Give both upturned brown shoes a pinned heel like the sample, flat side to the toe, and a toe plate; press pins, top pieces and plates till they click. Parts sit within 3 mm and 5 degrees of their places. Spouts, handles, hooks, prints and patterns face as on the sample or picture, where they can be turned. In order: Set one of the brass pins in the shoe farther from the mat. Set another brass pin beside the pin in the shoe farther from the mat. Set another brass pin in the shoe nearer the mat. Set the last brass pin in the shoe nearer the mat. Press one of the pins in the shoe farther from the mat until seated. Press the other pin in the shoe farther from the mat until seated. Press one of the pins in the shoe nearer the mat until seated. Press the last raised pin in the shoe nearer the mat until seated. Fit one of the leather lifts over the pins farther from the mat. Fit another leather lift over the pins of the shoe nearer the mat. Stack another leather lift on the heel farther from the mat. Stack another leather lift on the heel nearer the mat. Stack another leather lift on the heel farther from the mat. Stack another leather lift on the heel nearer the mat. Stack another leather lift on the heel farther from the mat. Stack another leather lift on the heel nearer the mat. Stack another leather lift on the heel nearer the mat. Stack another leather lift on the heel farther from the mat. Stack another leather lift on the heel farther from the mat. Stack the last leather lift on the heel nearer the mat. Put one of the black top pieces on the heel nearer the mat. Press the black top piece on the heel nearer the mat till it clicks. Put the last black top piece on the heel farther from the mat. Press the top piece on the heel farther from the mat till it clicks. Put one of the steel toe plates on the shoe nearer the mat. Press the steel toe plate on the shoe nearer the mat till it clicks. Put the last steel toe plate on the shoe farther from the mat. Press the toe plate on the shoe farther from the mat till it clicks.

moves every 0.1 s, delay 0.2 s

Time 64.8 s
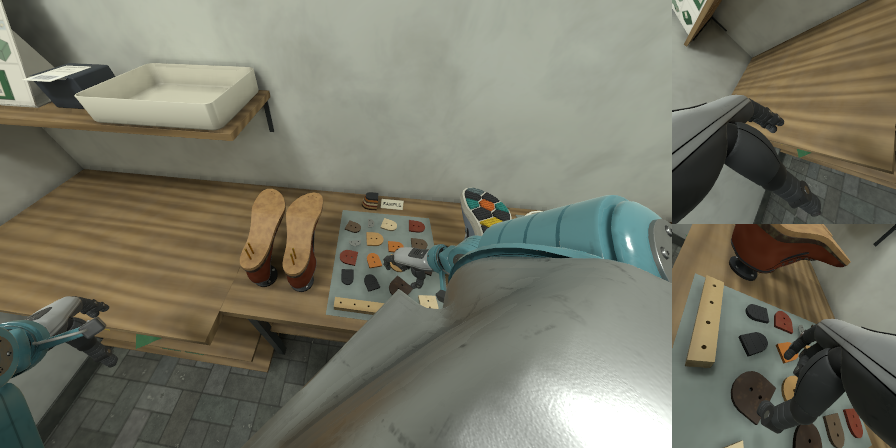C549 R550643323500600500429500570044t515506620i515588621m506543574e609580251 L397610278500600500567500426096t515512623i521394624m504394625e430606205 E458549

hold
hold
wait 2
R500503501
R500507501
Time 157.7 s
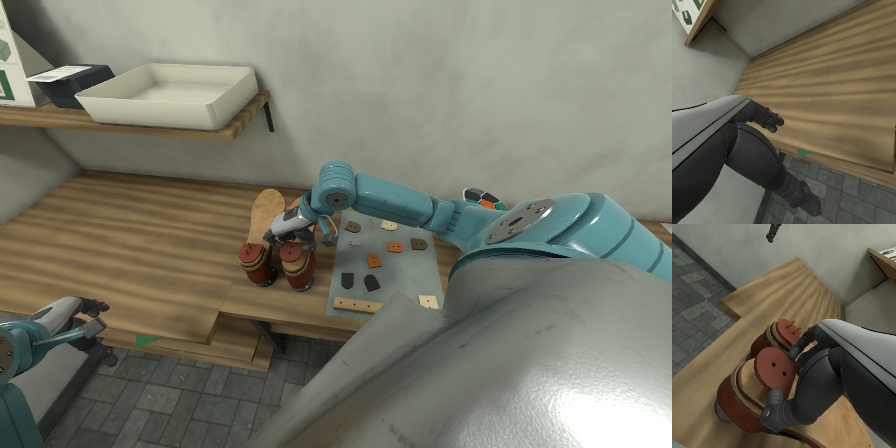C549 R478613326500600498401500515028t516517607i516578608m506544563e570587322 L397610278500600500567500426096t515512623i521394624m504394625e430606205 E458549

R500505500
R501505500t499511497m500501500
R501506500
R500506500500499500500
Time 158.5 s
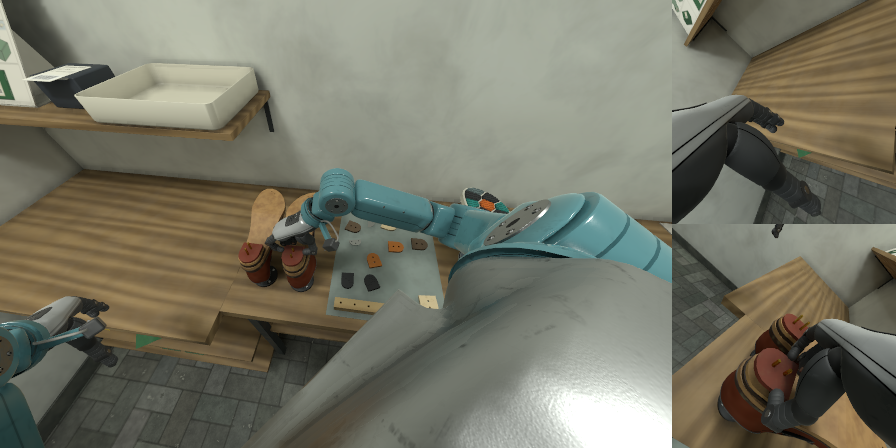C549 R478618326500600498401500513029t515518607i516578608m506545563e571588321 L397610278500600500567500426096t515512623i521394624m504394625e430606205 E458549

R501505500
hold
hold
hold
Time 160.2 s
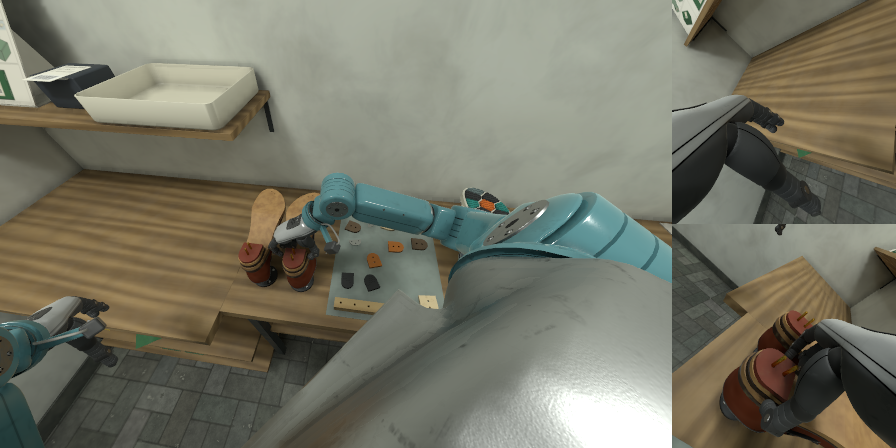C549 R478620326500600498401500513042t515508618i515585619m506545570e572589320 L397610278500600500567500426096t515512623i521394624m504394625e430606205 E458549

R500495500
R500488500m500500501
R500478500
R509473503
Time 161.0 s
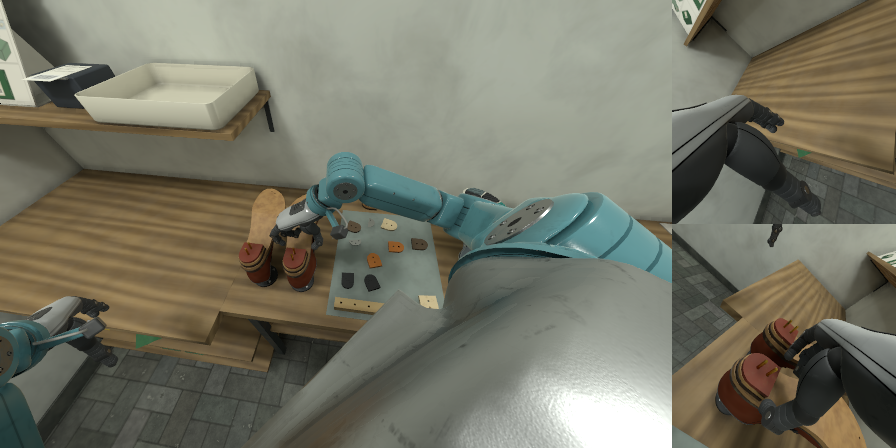C549 R484608327500600498401500513042t515508618i515585619m506544574e576583324 L397610278500600500567500426096t515512623i521394624m504394625e431606205 E458549

R543512522500504500500e545454488
R538515525500504500500e531476482
R537520529501505499500e520508472
R540526534501506499500e514518471
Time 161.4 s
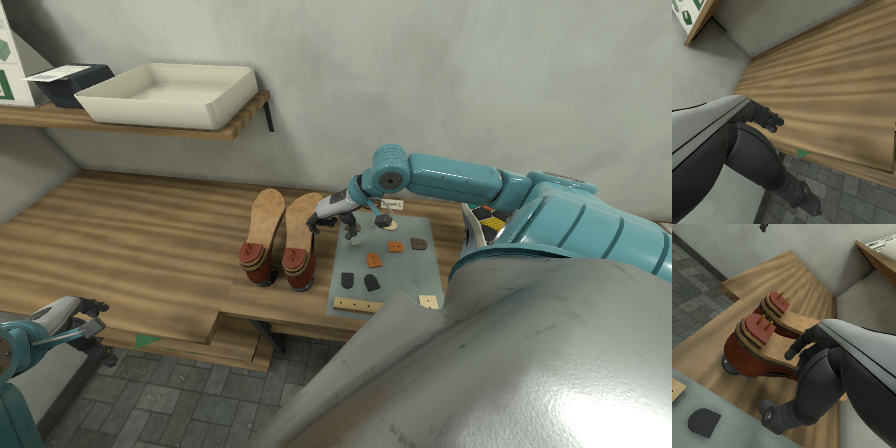C549 R504609335499600498402499519042t515508618i515585619m506544574e599565319 L397610278500600500567500426096t515512623i521394624m504394625e430606205 E458549

R541530537500506499500
R540530538500506499500
R539530539501506499500
R539530538501506499500
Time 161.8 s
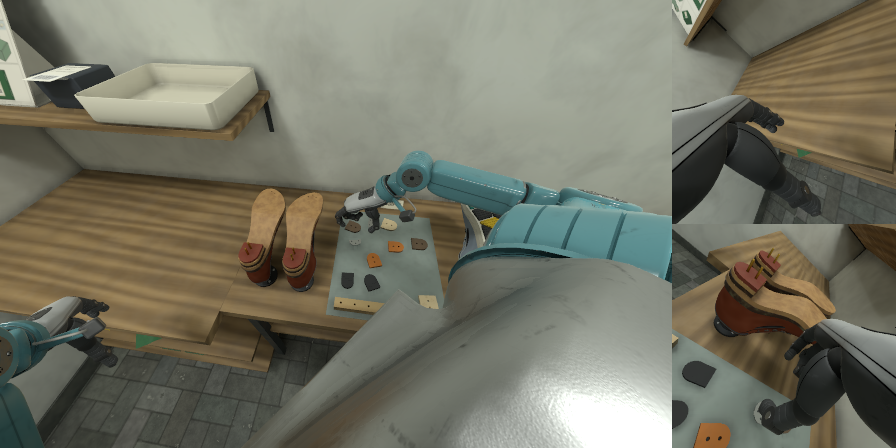C549 R523621351499600498404500528042t515508618i515585619m506544574e606569307 L397610278500600500567500426096t515512623i521394624m504394625e430606205 E458549

R538530538501506499500
R538530538501506499500
R535528535501505499500
R531526530501504499500
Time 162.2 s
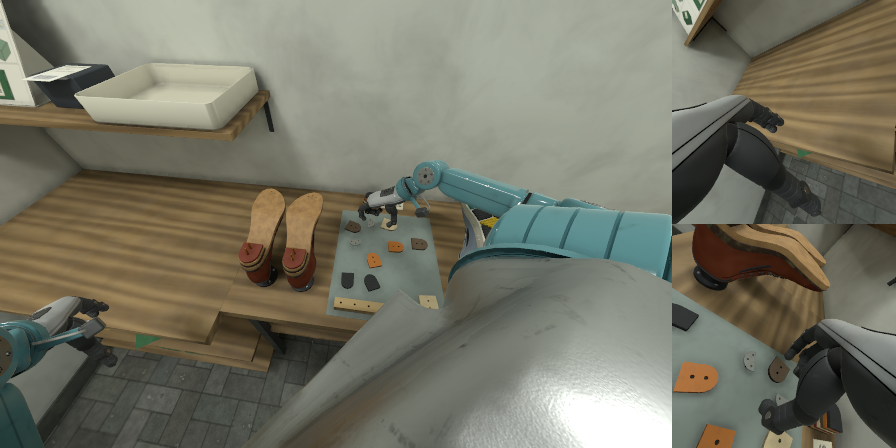C549 R537633366499600499406500535042t515508618i515585619m506544574e605572306 L397610278500600500567500426096t515512623i521394624m504394625e430606205 E458549

R524524523
R517521517
R509513510
R503505503500501500500
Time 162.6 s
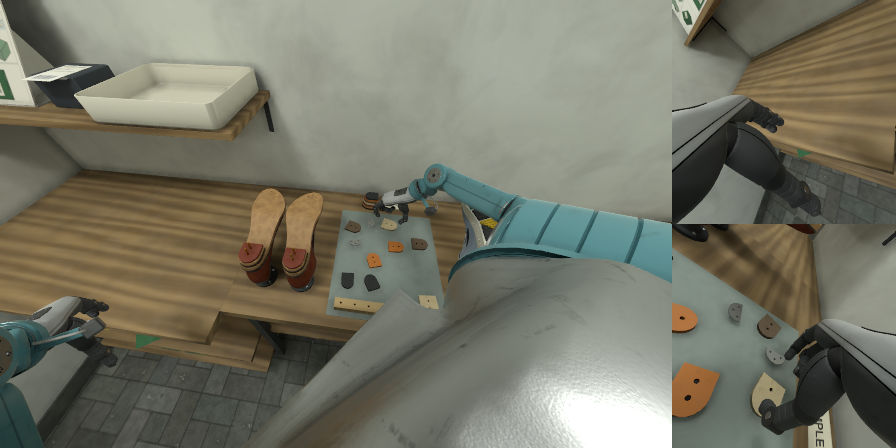C549 R551644379500600500409500541042t515508618i515585619m506544574e600577309 L397610278500600500567500426096t515512623i521394624m504394625e430606205 E458549

hold
hold
R500503500
R500507500
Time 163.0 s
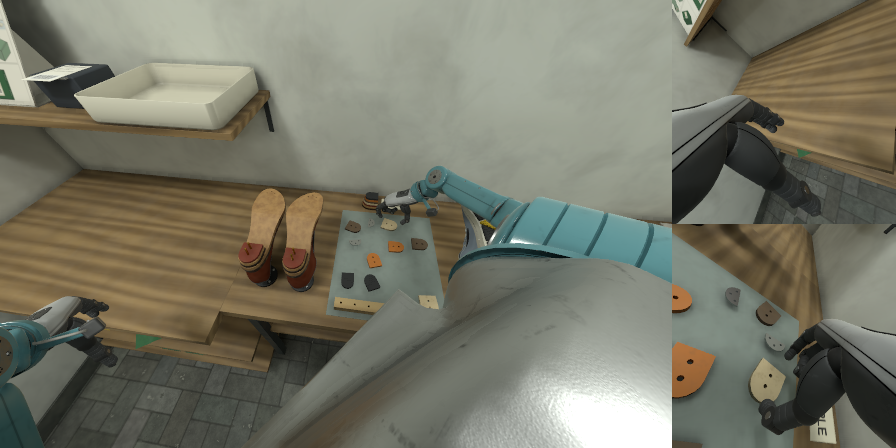C549 R553648381500600500409500541042t515508618i515585619m506544574e597579310 L397610278500600500567500426096t515512623i521394624m504394625e430606205 E458549

R500510500
R500511500
R500511500
R500510500
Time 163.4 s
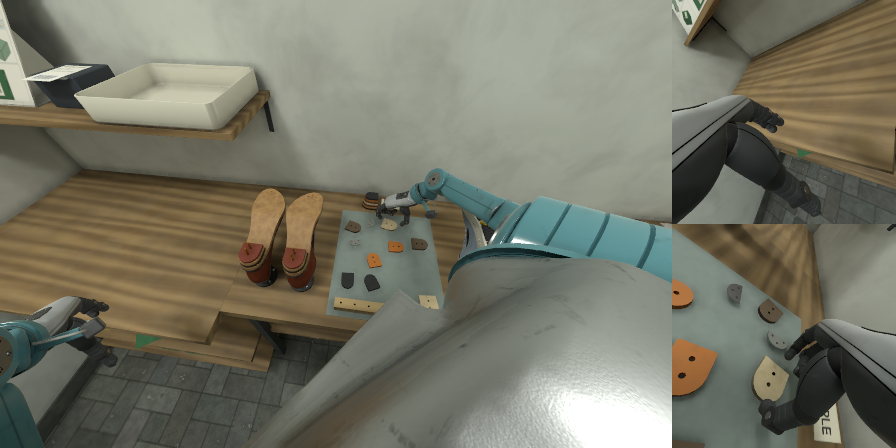C549 R553650381500600500409500541042t515508618i515585619m506544574e596580310 L397610278500600500567500426096t515512623i521394624m504394625e430606205 E458549

R500507500
R500505500
hold
hold
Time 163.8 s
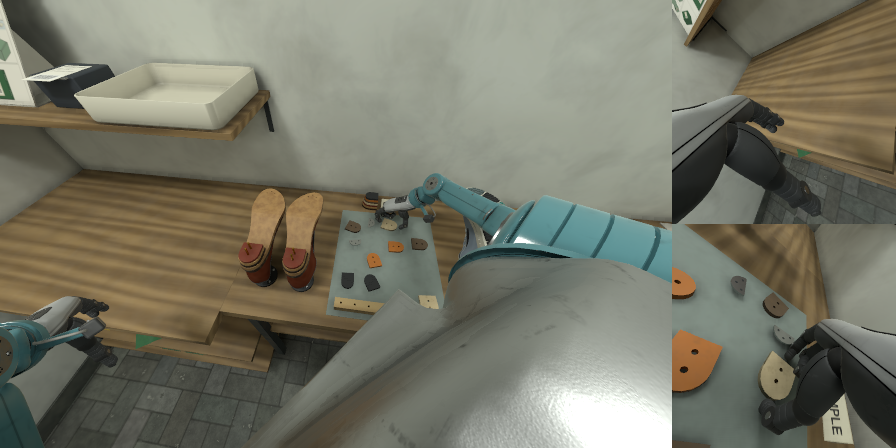C549 R553654381500600500409500541042t515508618i515585619m506544574e594582310 L397610278500600500567500426096t515512623i521394624m504394625e430606205 E458549

hold
R500510499t500505492i500495492
R500516499
R499516499t500506493i500496493
R500511499t501505495i501496495
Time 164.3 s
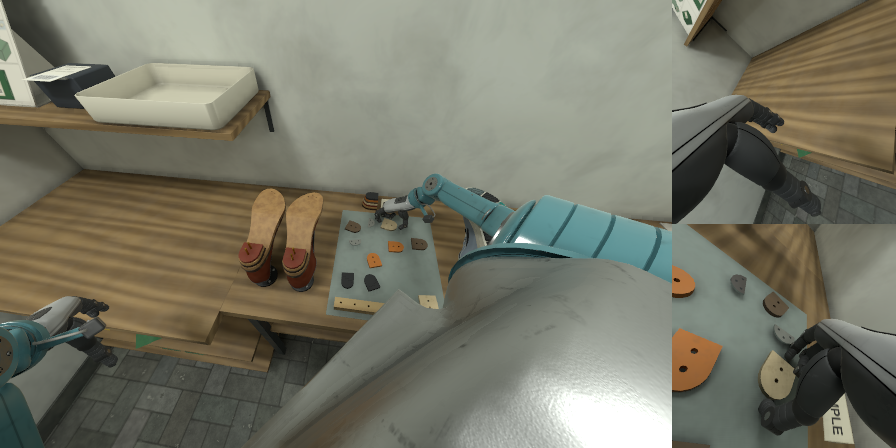C549 R553655382500600500409500542040t516508616i515584617m506544574e594583311 L397610278500600500567500426096t515512623i521394624m504394625e430606206 E458549

R501509498t501503499i500499500
R501508498500500500500t500503501i500495500m500500499
Rt500506502i501491500m500500497
Rt500510501i501488499
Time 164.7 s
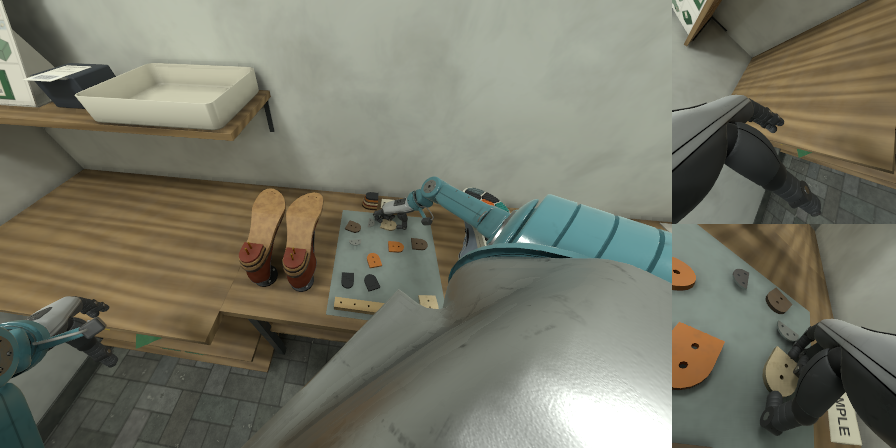C549 R553657382500600500409500541032t516515607i516580608m506544574e592584310 L397610278500600500567500426096t515512623i521394624m504394625e431606206 E458549

R501505498m500500497
R501503498t501511499i502489497m500500497
R501501499t501511498i502489496m500500497
R501498499
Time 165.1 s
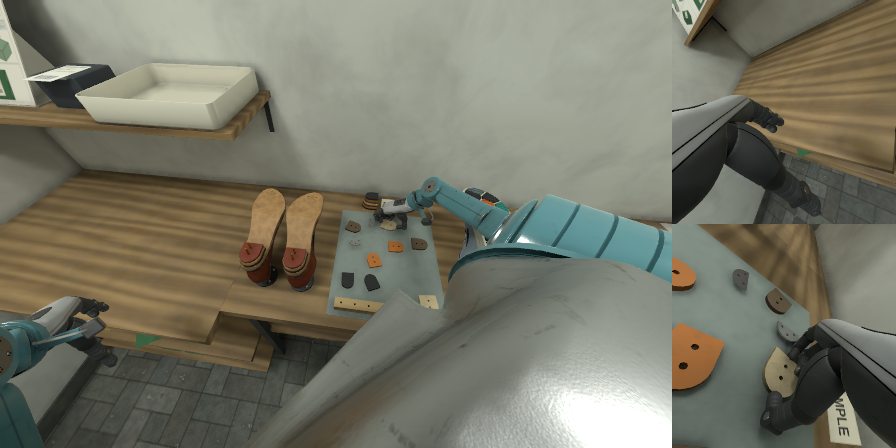C549 R553657382500600501409500542031t515515609i516579609m506544571e592584310 L397610278500600500567500426096t515512623i521394624m504394625e431606206 E458549

R501493499m500500497
R500489499
R500487500
R500487500i501491498m500500497
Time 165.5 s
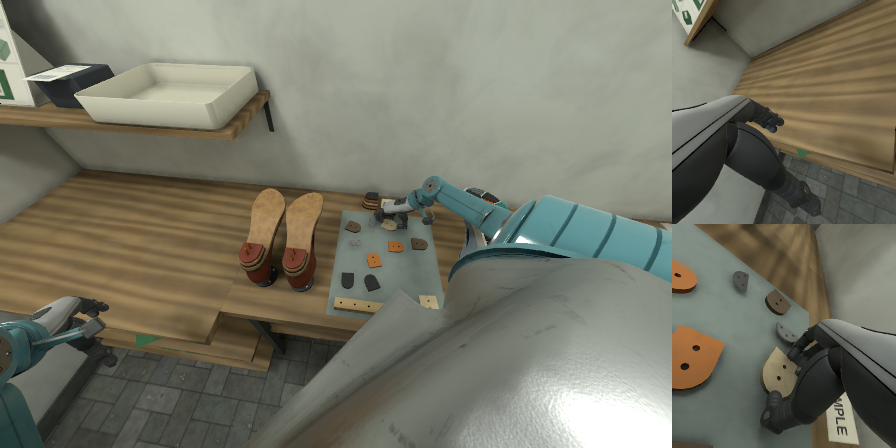C549 R553655381500600500409500541030t516515609i516577608m506544567e594582310 L397610278500600500567500426096t515512623i521394624m504394625e430606205 E458549

R500492500
R500497500
Rm500501498
hold
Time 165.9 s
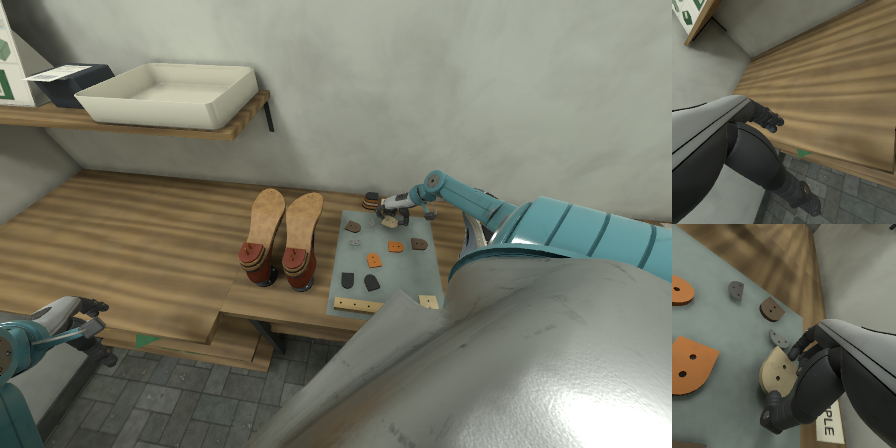C549 R553651381500600500409500541030t516515609i516577608m506544565e596581309 L397610278500600500567500426096t515512623i521394624m504394625e430606205 E458549

R499498499
R493490494
R486481488500502500500
R476474480500507499500
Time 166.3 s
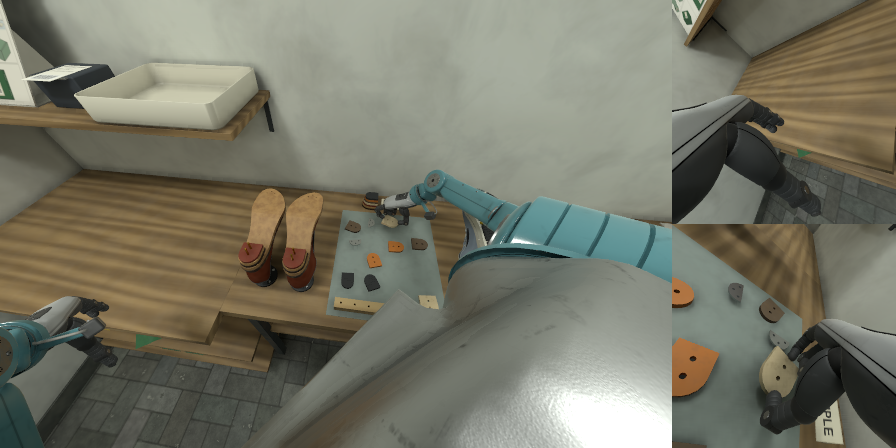C549 R552649380500600500409500541031t516515609i516577608m506545563e597580309 L397610278500600500567500426096t515512623i521394624m504394625e430606205 E458549

R468468474500512498500
R463465469500516499500
R461464468500519499500e507498491
R461463468500520499500e497510494
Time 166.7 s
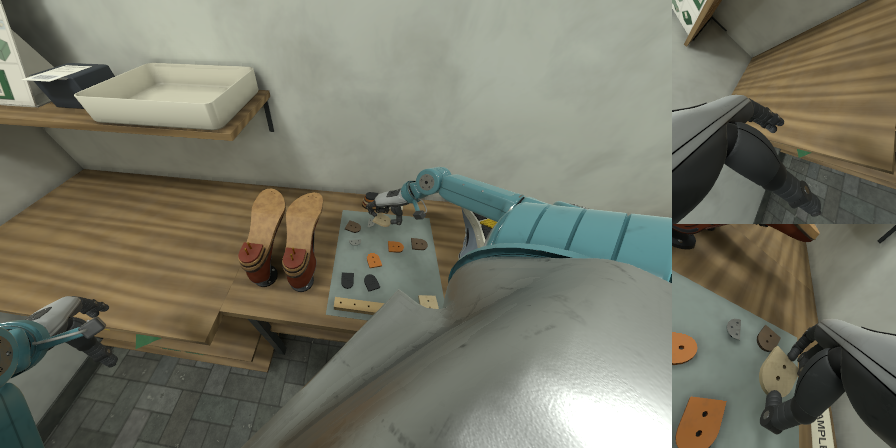C549 R540636370503600500417502555031t516515609i516577608m506545563e605572305 L397610278500600500567500426096t515512623i521394624m504394625e430606205 E458549

R461463469500520499500e488516502
R461464470499520498500e480516513
R459466470499521498500e469518523
R456470471500521499500e454523528
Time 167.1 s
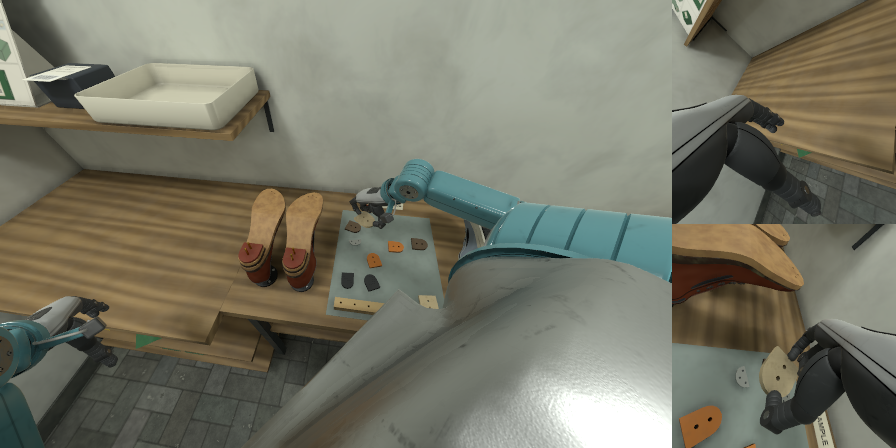C549 R525622358505600500434504575030t516515609i516577608m506545563e604576304 L397610278500600500567500426096t515512623i521394624m504394625e430606205 E458549

R455476473499520499500e439530528
R458482477499517498500e433528522
R461488481499514498500
R462491483499512499500e447499523
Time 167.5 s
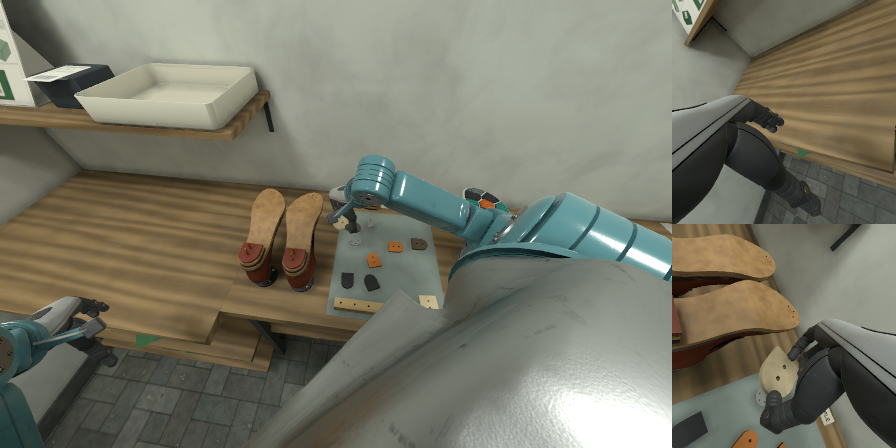C549 R504609344507600497462505592030t516515609i516577608m506545563e577589317 L397610278500600500567500426096t515512623i521394624m504394625e431606205 E458549

R465495485499511499500e463469541
R470498489499510499500e470452545
R473500490498510499500e468453537
R469500489498511499500e459457527
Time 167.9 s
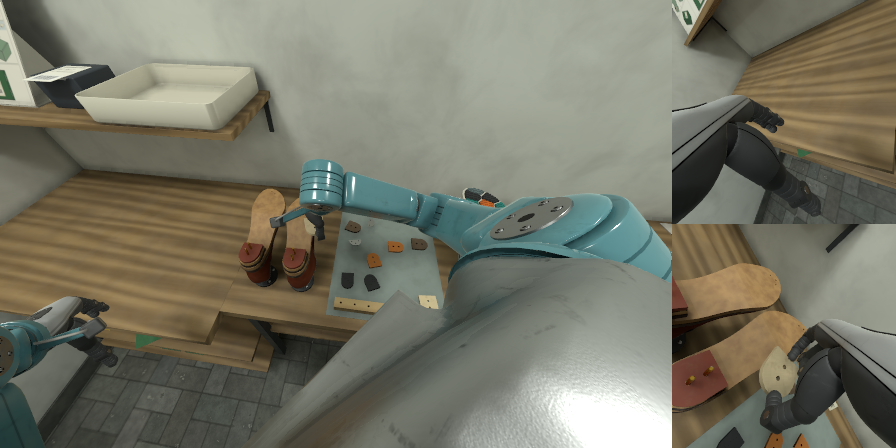C549 R489607338508600495478506597030t516515609i516577608m506545563e558580331 L397610278500600500567500426096t515512623i521394624m504394625e431606205 E458549

R458500485498515499500e442458519
R450500483499517499500e432461508
R452500484499514499500e438473497
R459500485499510500500e450482491
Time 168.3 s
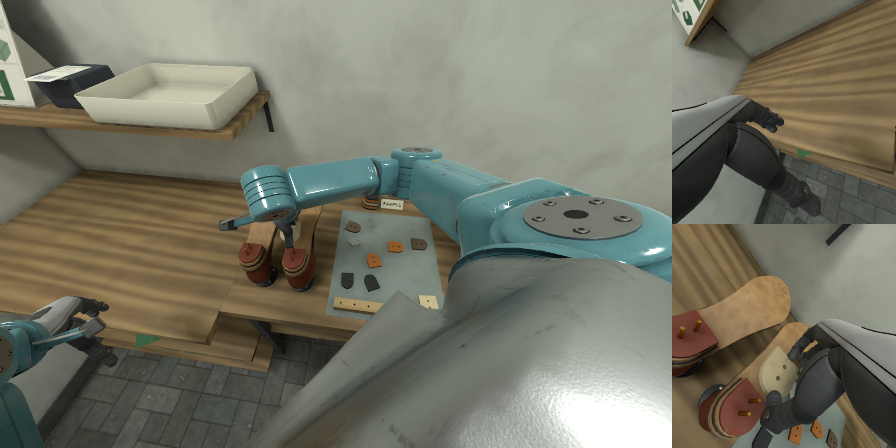C549 R474607333509599492496508600030t516515609i516577608m506545563e542567339 L397610278500600500567500426096t515512623i521394624m504394625e430606205 E458549

R469502488e464486491
R477502492500502501500t499511497i501491499e476489493
R488501496e488494497
hold
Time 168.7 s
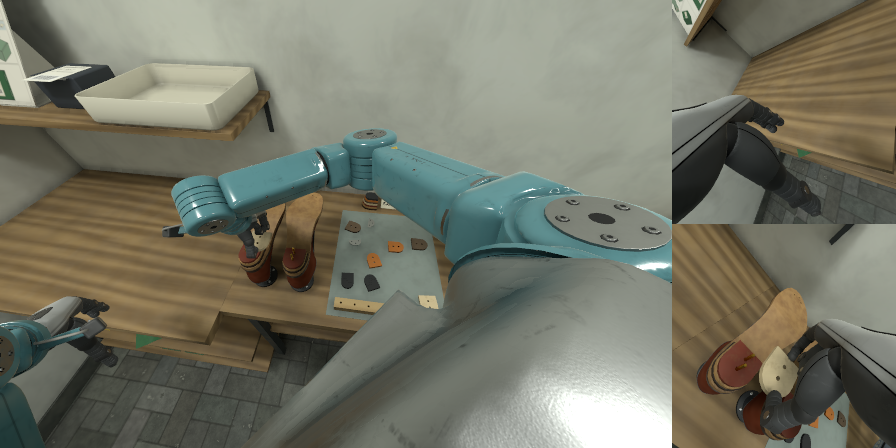C549 R457608327509599490509509599030t516515609i516577608m506545563e517556336 L397610278500600500567500426096t515512623i521394624m504394625e431606205 E458549

hold
hold
R492503501501499500500e494495498
R485505502502499500500e487490495
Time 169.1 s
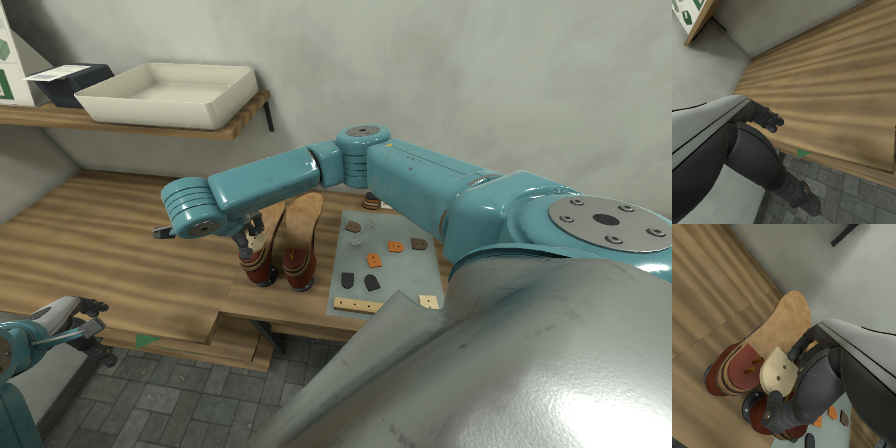C549 R456608326508599490509509599030t515516609i516578609m506545563e516555336 L397610278500600500567500426096t515512623i521394624m504394625e430606205 E458549

R486506502502499501500e487491495
R490507501502499501500e491495496
R495505501
hold
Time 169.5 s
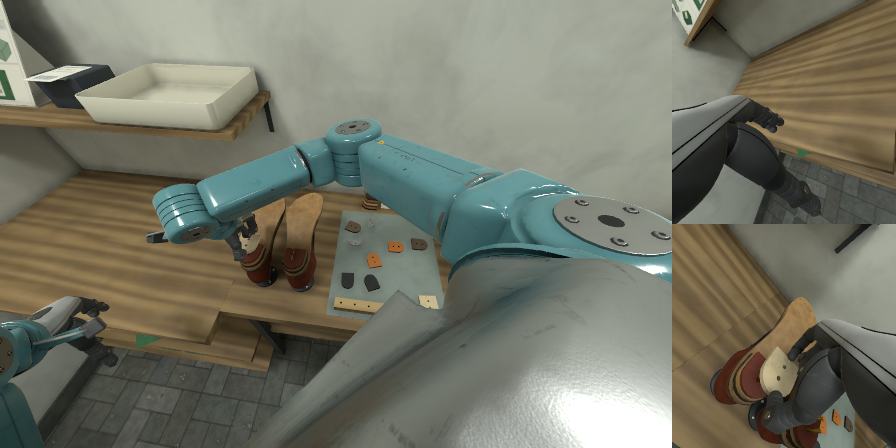C549 R451610327508599493508507599030t515516609i516578609m506545563e513553335 L397610278500600500567500426096t515512623i521394624m504394625e431606205 E458549

hold
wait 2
R500500499500501501500e499496501
R500501499e499493501
R500502499e498494500
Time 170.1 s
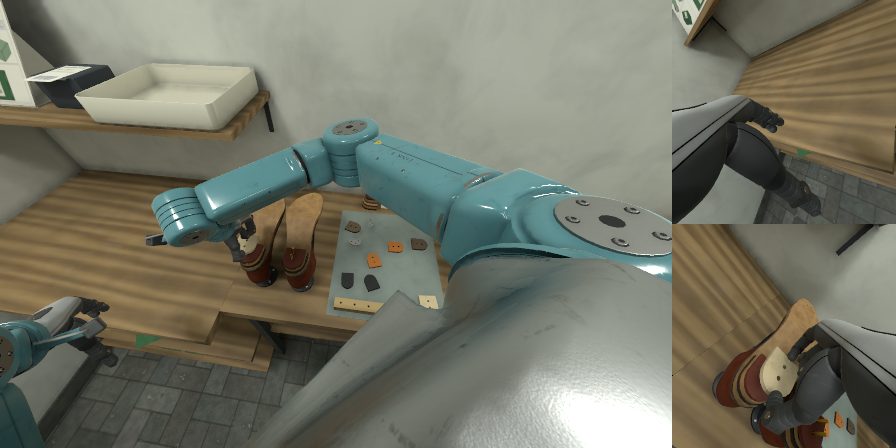C549 R450611327507600493508506600030t515516609i516578609m506545563e511552334 L397610278500600500567500426096t515512623i521394624m504394625e430606205 E458549

R500502500e499496500
R500503500
R500504500
R500505500
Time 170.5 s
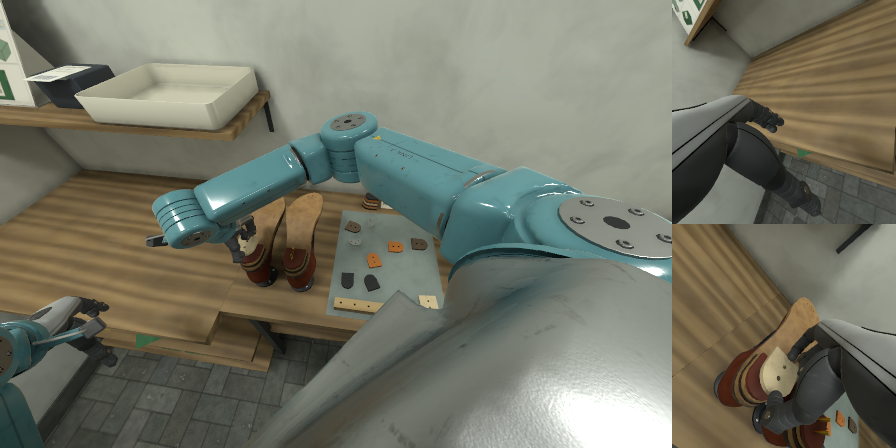C549 R450612327507600494508506599030t515516609i516578609m506545563e511550334 L397610278500600500567500426096t515512623i521394624m504394625e430606205 E458549

R500505500
R500505500
R500505500500501500500
R500504500
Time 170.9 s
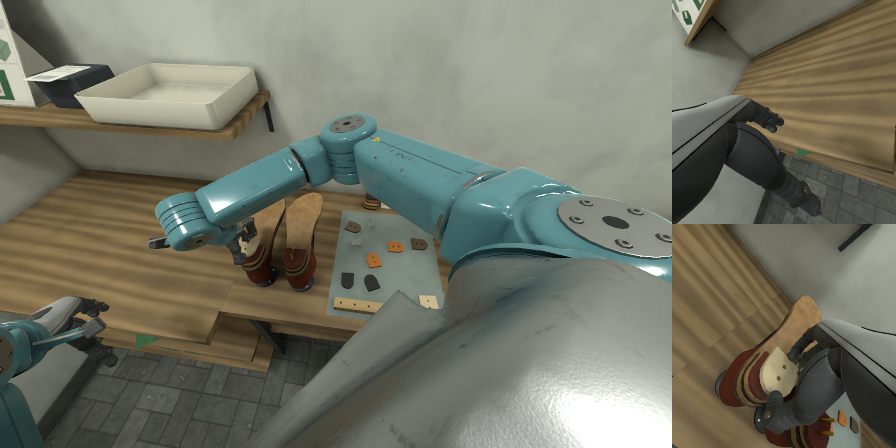C549 R450614327507600493508506599030t515516609i516578609m506545563e511551334 L397610278500600500567500426096t515512623i521394624m504394625e430606205 E458549

R500504500t501511497
R499505500500501500500
R499505500
R500505500
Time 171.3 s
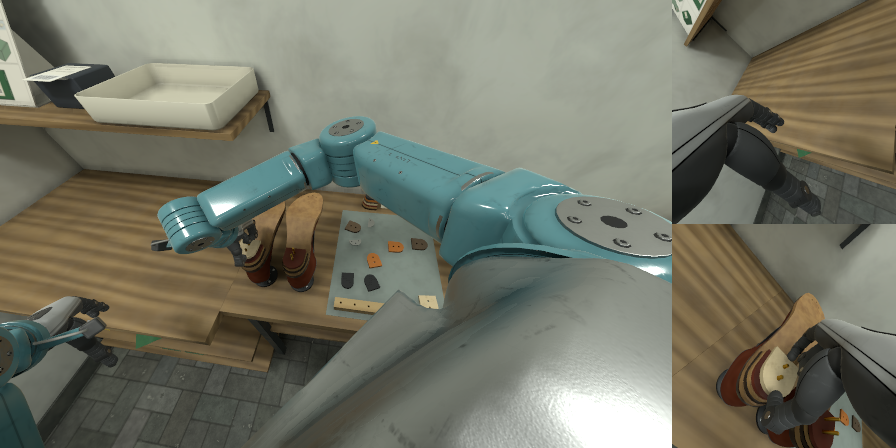C549 R450615327507600493509506599030t515516609i516578609m506545563e510552333 L397610278500600500567500426096t515512623i521394624m504394625e430606205 E458549

R500504500
hold
R500500500
hold
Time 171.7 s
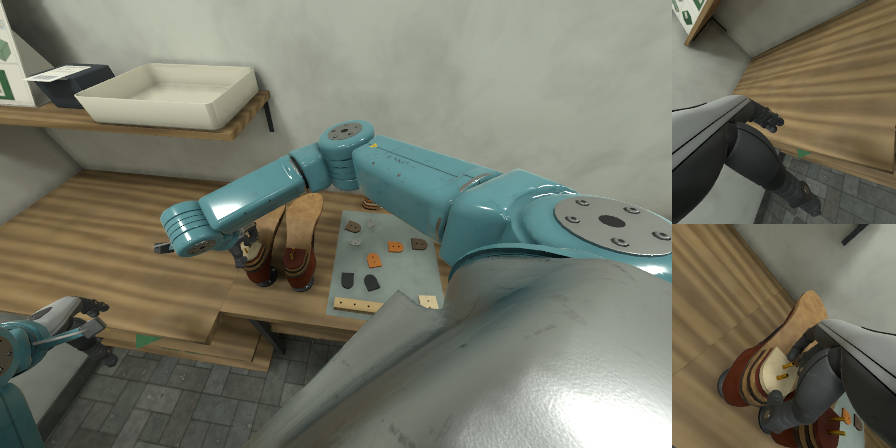C549 R450617327507600493510506599030t515516608i516578609m506545563e510553333 L397610278500600500567500426096t515512623i521394624m504394625e430606205 E458549

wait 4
Rt501507498i501493498
Rt500502500i500498500
Rt500499501i500501501
Rt499498503i499502503
Ri499503505
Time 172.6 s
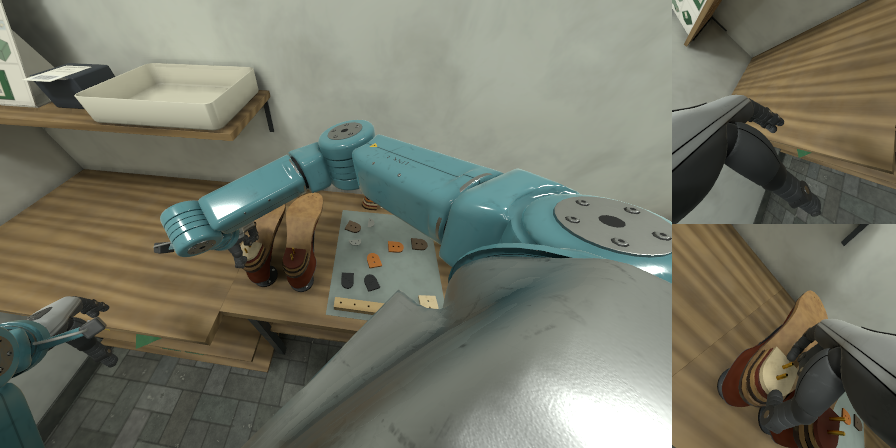C549 R450617327507600493510506599030t516516608i516578609m506545563e510553333 L397610278500600500567500426096t515512623i521394624m504394625e430606205 E458549

Rt500497505i500503505
Rt500495507i500505508m500499502
Rm500499506
Rt500497504
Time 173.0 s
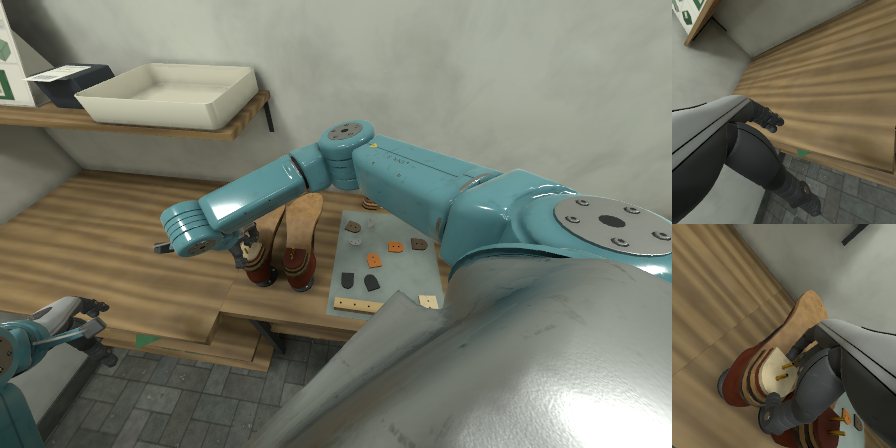C549 R450617327507600493510506599035t515513613i515582615m506545563e510553333 L397610278500600500567500426096t515512623i521394624m504394625e430606205 E458549

Rt500498501i500501500m500500506
R500499500t500498501m500500506
R500498500
R500497500m500500503
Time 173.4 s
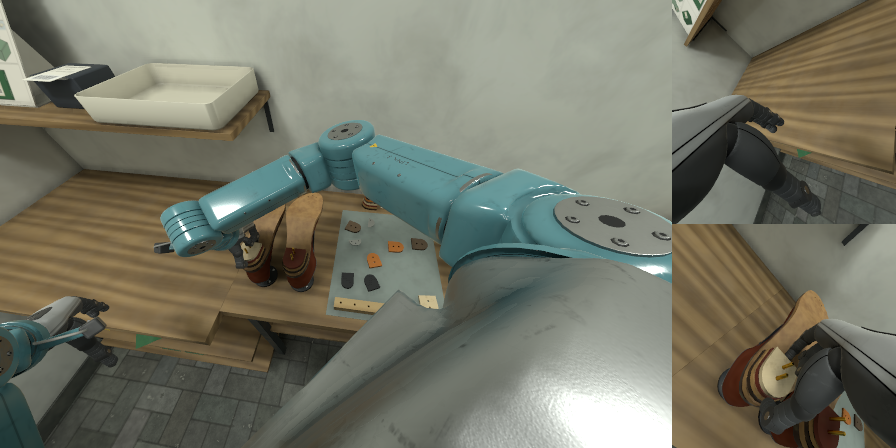C549 R450617327507600493510506599040t515509618i515586620m506544570e510553333 L397610278500600500567500426096t515512623i521394624m504394625e430606205 E458549

R500495500t500499500
R500492500m500500501
R500486500e499487502
R500481500e497479502
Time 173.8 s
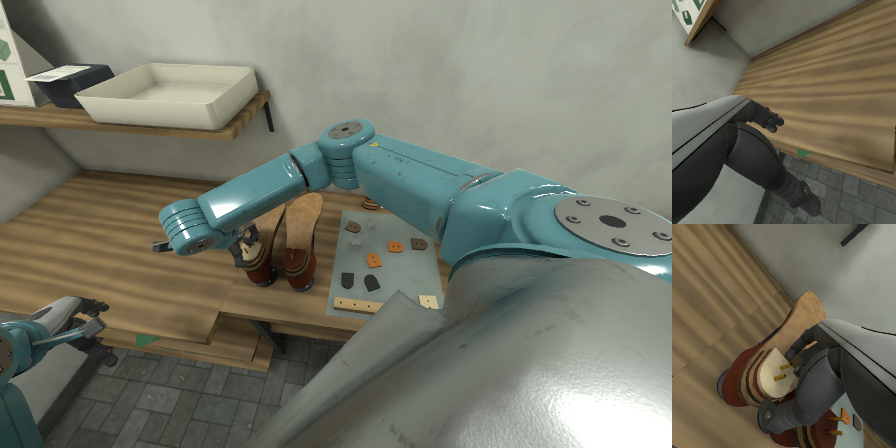C549 R450615327507600493510506599042t515508619i515586619m506544574e510552333 L397610278500600500567500426096t515512623i521394624m504394625e430606205 E458549

R500479500e497474502
R500481500e498477501
R500489500e498487500
hold
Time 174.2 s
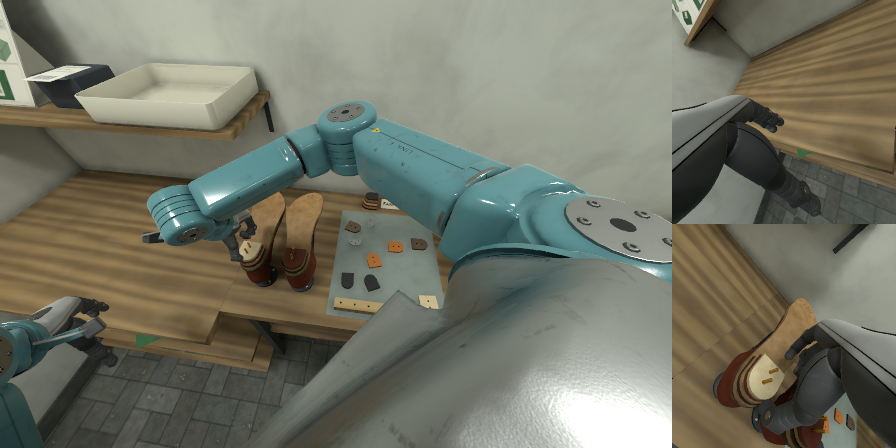C549 R450609327507600493510506599042t515507619i515586619m506544574e510545334 L397610278500600500567500426096t515512623i521394624m504394625e430606205 E458549

R500500500
hold
hold
Re502511500
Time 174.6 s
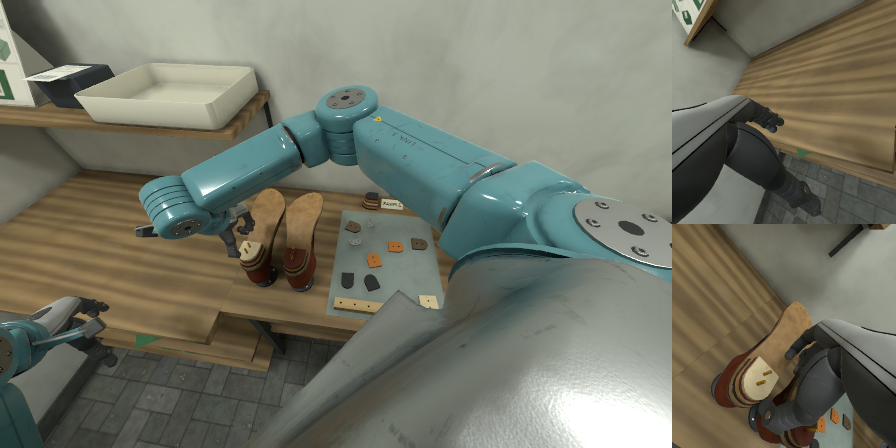C549 R450606327507600493510506599042t515507619i515586619m506544574e509541334 L397610278500600500567500426096t515512623i521394624m504394625e431606205 E458549

Re504522500
Re504525499
Re503523498
hold
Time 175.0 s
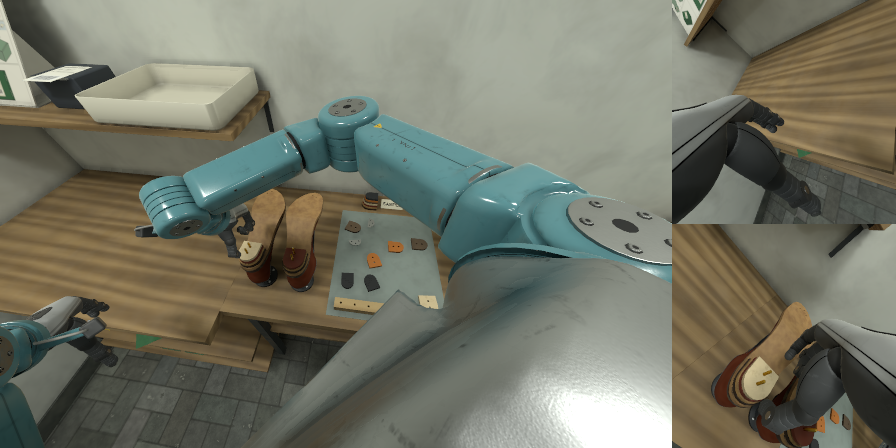C549 R450606327507600493510506599042t515507619i515586619m506544574e510546334 L397610278500600500567500426096t515512623i521394624m504394625e431606205 E458549

hold
hold
R512500502500498500500t500503496i500498497
R524500504500494500500t501507500i501493500m500500499e524495514
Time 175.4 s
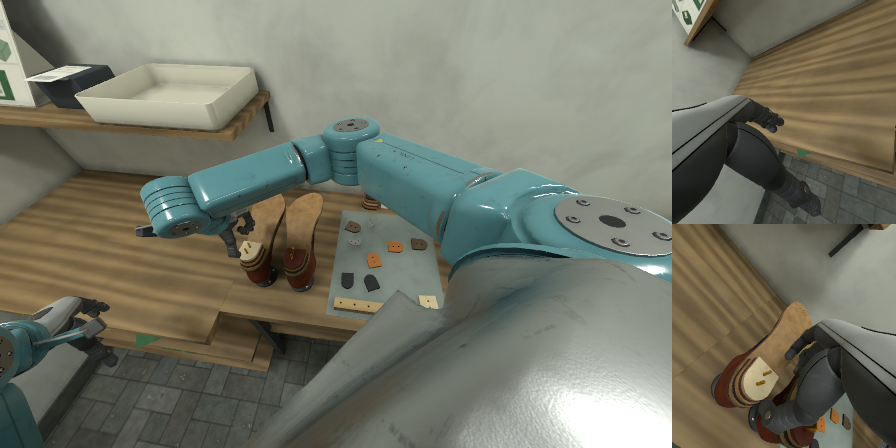C549 R450606327507600493510506599042t515507619i515586619m506544574e511552334 L397610278500600500567500426096t515512623i521394624m504394625e431606205 E458549

R532500506501486500500t500501498i500498497m499500500
R534500506500478500500t500503500i500496500m500500499
R534500506500470501500t500510498i501491498m500500497
R534500505500465501500t500501500i500500499m500500501
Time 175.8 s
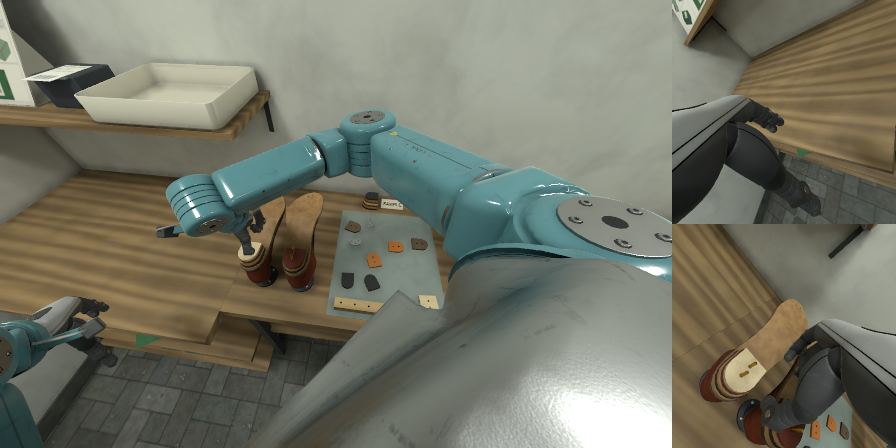C549 R459606328507600495499505600036t516512617i515581618m506544574e520550339 L397610278500600500567500426096t515512623i521394624m504394625e430606205 E458549

R534500505500462500500t500504499i500497499m500500499e565488508
R533500505500462500500t501507498i501494498m500500497e569487502
R533500505500462501500t500496500i500503500m500500501e571489494
R534500505499462500500t500493498i500507499
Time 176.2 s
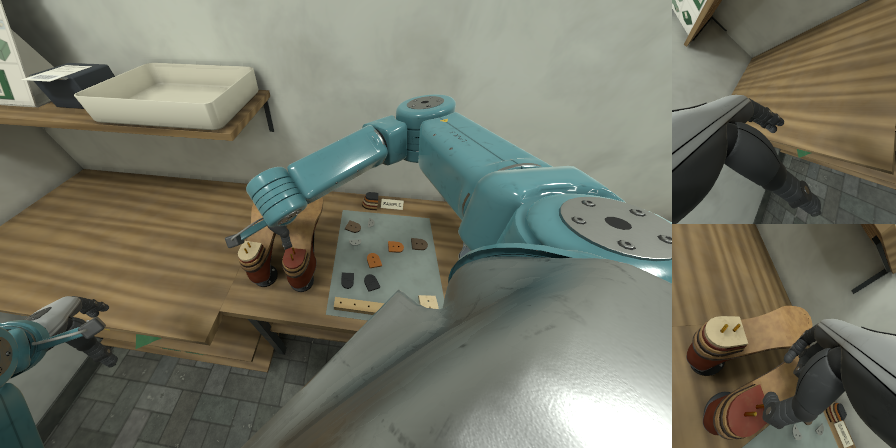C549 R474606331508600499451505587030t515515616i515578616m506544573e546546344 L397610278500600500567500426096t515512623i521394624m504394625e430606205 E458549

R534500506499461500500i499509500
R533501506499461500500
R531501504499464501500
R529501504499467501500
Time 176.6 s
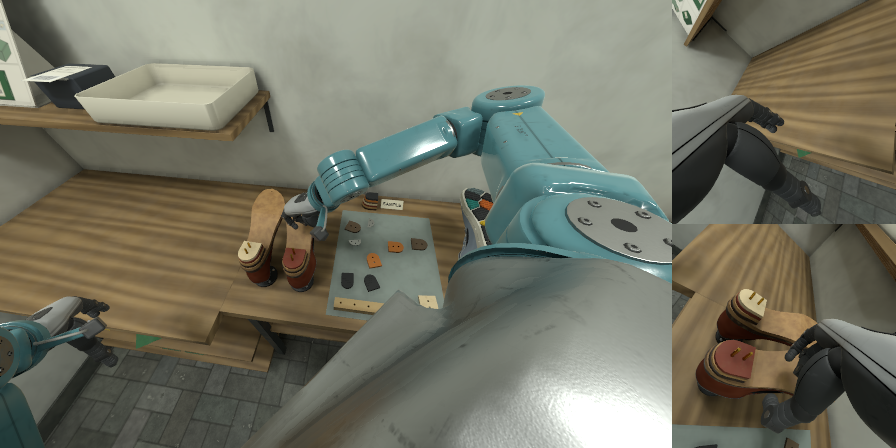C549 R490606334507600503408505540036t515512614i515582615m506543574e582541337 L397610278500600500567500426096t515512623i521394624m504394625e430606205 E458549

R528503503500467500500
R528505502500466500500
R529506500499465500500
R530507497499463500500
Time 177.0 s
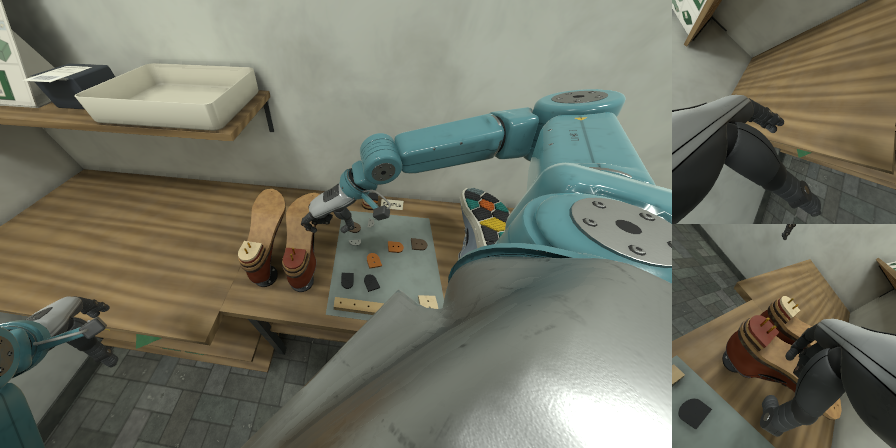C549 R501607335504600505400504497037t516511613i515583615m506543574e593540330 L397610278500600500567500426096t515512623i521394624m504394625e430606205 E458549

R531509495499461500500
R531511494499461500500
R530513493499461500500
R529515491499460500500
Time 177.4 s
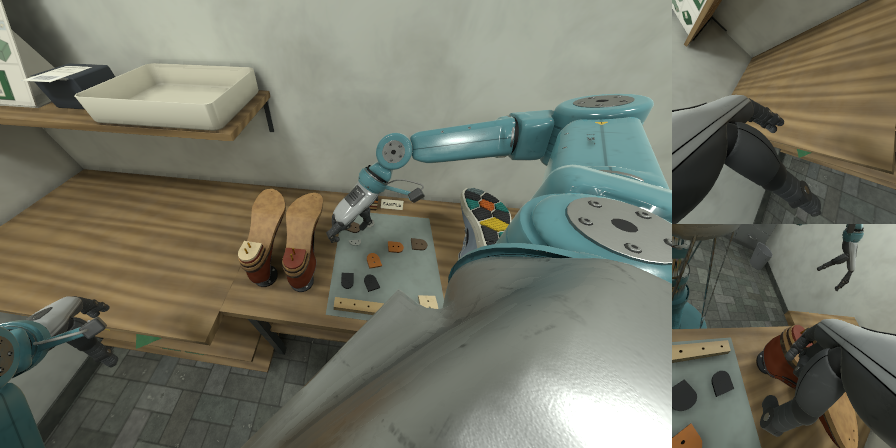C549 R516611334500600505420503440037t516511613i515583615m506543574e597541327 L397610278500600500567500426096t515512623i521394624m504394625e430606205 E458549

R528517489499460499500
R527518488500461499500
R526518488500461499500
R525518488500461499500e490502508
